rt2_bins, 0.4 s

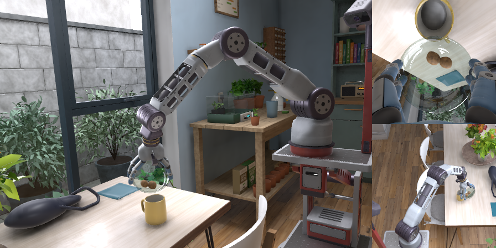R 753 -459 149, -22 -30 -93, 80 -61 1, 126, tips 19 -71 147, 18 77 144, -18 76 143, -18 -69 146. Camera 1528 298 513, -79 -59 -16, -59 81 -5

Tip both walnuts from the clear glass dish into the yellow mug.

0 134 135 133 93 155 126 18 128 128 128 128 128 128 128 128 128 128 128 128
